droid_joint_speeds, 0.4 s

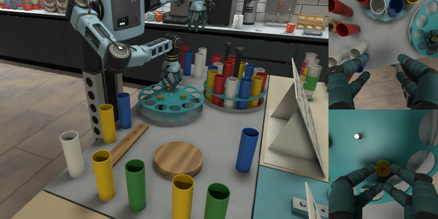R joints 57 13 -84 101 -122 94 78, 351 33 87, 0 0 -100, -99 -12 0, 20, tips 18 -18 130, 19 18 131, -19 5 127, -19 -6 127. L joints 120 77 -100 130 -72 101 -38, 348 272 330, 0 0 -100, -5 -100 0, 50, tips 19 33 131, 19 -33 131, -19 -33 131, -19 33 131. Torso joints 758. Base. Camera 969 -907 593, -50 71 -50, 82 58 0

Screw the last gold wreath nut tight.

[-0.26, -0.02, 0.31, -0.06, -0.23, 0.18, 1.79, 0.96, 0.000, -0.002, 0.002, 0.000, 0.000, 0.000, 0.000, 0.000, 0.000, 0.000, 0.000, 0.000, 0.00, 0.00, 0.00, 0.00, 0.00, 0.00, 0.00, 0.55, 0.000, 0.000, 0.000, 0.000, 0.000, 0.000, 0.000, 0.000, 0.000, 0.000, 0.000, 0.000, 0.000, 0.000, 0.000, 0.000]
